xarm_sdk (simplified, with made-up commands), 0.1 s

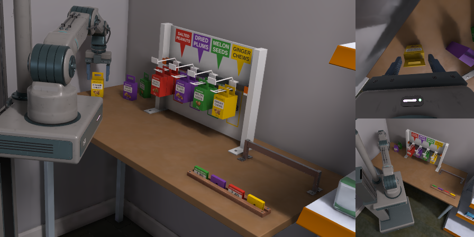R 48 718 87, 0 0 -100, 100 7 0, 72. Base. Camera 458 -1290 707, -2 93 -36, 100 5 8
arm.set_servo_cartesian([48.0, 718.1, 87.4, -179.9, -0.2, 93.8])
arm.set_gripper_position(556)
base.move(0.0, 0.0, 0.0)

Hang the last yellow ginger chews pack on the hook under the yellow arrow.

arm.set_servo_cartesian([47.0, 718.4, 79.0, -180.0, -0.4, 93.9])
